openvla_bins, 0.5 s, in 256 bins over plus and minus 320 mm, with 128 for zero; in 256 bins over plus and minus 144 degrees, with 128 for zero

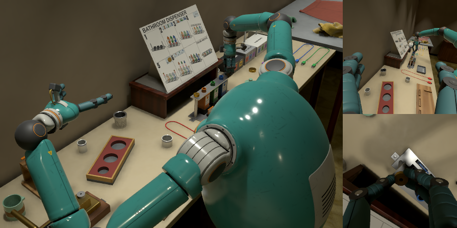R 272 -211 1874, 1 84 55, 19 54 -82, 14, tips 0 -16 144, 12 14 146, -12 16 146. L -247 -56 1092, 33 -45 83, 94 14 -30, 126, tips 0 75 145, 12 -74 147, -12 -74 147. Base. Camera 969, 0 -84 -54

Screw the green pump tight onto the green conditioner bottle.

129 128 128 129 175 159 0 128 128 128 128 128 128 128 128 128 128 128 128 128 128 128 255 128 128 128 128 128 128 128 128 128 128 128 128
